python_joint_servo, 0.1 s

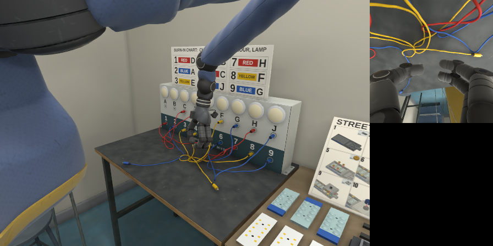R joints 109 42 -134 109 -52 13 -71, 678 -260 110, -12 14 -98, -71 -70 -1, 30, tips 0 -27 159, 15 26 160, -15 26 160. Torso joints 777. Base. Camera -148 -495 511, 89 31 -33, 32 -95 -1
arm.servo_j([1.899, 0.731, -2.336, 1.908, -0.915, 0.231, -1.235])
arm.gripper.move(0.030)
arm.move_thumb(0.000, -0.027, 0.159)
arm.move_index(0.015, 0.026, 0.160)
arm.move_middle(-0.015, 0.026, 0.160)
torso.move(0.777)
base.move(0.000, 0.000, 0.000)

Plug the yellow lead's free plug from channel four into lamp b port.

arm.servo_j([1.825, 0.773, -2.237, 1.924, -1.065, 0.178, -1.638])
arm.move_index(0.015, 0.025, 0.160)
